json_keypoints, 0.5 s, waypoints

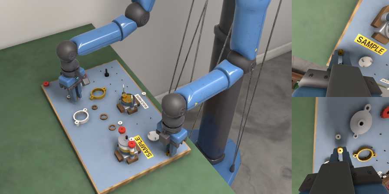R 545 -128 57, 0 0 -100, -89 -45 0, 17. L 351 269 40, 0 0 -100, 29 -96 0, 17. Base. Camera 779 864 1004, -35 -63 -70, -87 49 0
{"right": {"points": [545.0, -127.9, 177.3, 561.3, -119.6, 57.3, 528.7, -136.3, 57.3]}, "left": {"points": [350.5, 268.2, 159.7, 356.0, 251.1, 39.6, 345.2, 286.0, 39.7]}, "base": [0.0, 0.0, 0.000]}

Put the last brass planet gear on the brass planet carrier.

{"right": {"points": [477.9, -71.6, 250.6, 486.7, -67.1, 130.6, 468.7, -76.2, 130.7]}, "left": {"points": [350.6, 269.1, 159.6, 353.3, 259.1, 39.7, 347.4, 278.2, 39.6]}, "base": [-0.5, 0.2, 0.000]}
